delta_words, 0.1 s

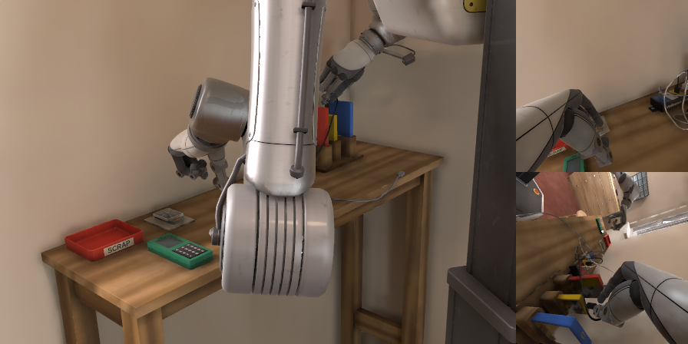R 159 291 1416, -45 81 38, -66 -2 -75, 0, tips 17 42 133, 17 65 135, 7 47 80, -11 44 71. L -96 343 996, 15 91 38, 72 16 -68, 10, tips 17 -32 122, 18 -70 124, 7 -47 80, -11 -43 71. Base. Camera 449, -1 31 95, 100 4 0

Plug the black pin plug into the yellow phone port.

R left 3 up 3 away 2 tipaway 0 open 13t498487500i499503500m500500500r500500500 L away 1 close 1t500501500i500500500m500500500r500500500 B500500500
